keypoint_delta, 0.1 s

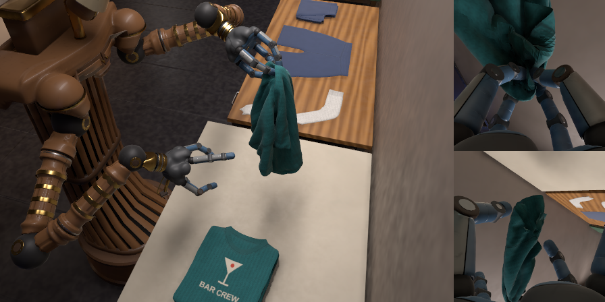R -51 994 872, 83 49 25, -6 -38 92, 81, tips 0 -50 179, 146 0 157, 0 51 179, -146 0 157. L 149 680 1016, 75 34 -57, 46 34 82, 12, tips 0 11 178, 15 -2 177, 2 -21 178, -16 -1 178. Base. Camera 2131, 0 72 70, 100 0 0

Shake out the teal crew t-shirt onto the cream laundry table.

R524494502500497506501503491t500505500i500500500m500495500r500500500 L513500497495496490506504510t500476483i465502475m498533477r536501473 B500500500
